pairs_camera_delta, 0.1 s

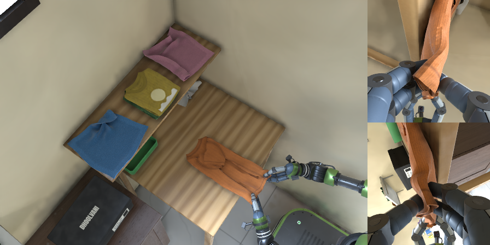R 380 243 1707, -94 25 23, 33 59 74, 0, tips 0 -7 146, 12 5 147, -12 5 148. L 310 332 1667, -12 -75 65, -32 -59 -74, 0, tips 0 7 146, 12 -5 147, -12 -5 148. Base. Camera 2493, -4 -44 -90

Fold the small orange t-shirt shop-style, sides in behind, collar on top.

R: position x=+12 y=+0 z=-19 rotation rx=-2.9 ry=+3.5 rz=-1.6 thumb thumb_x=+0 thumb_y=+33 thumb_z=-22 index index_x=+0 index_y=-25 index_z=-15 middle middle_x=+0 middle_y=-27 middle_z=-16 | L: position x=+12 y=+1 z=-19 rotation rx=-3.0 ry=+3.9 rz=-1.8 thumb thumb_x=+0 thumb_y=-33 thumb_z=-22 index index_x=+0 index_y=+25 index_z=-15 middle middle_x=+0 middle_y=+28 middle_z=-17 | base forward=+0 left=+0 turn_left=+0.0
